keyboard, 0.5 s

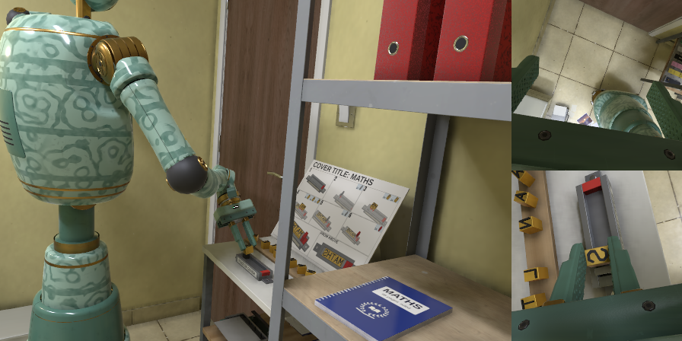R 8 420 1079, 44 75 -49, -86 19 -48, 23. L -508 15 1669, 35 90 26, 63 -2 -78, 110. Base. Camera 481, 1 19 98, 100 -7 0

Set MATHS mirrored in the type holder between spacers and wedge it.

R> f12 x10
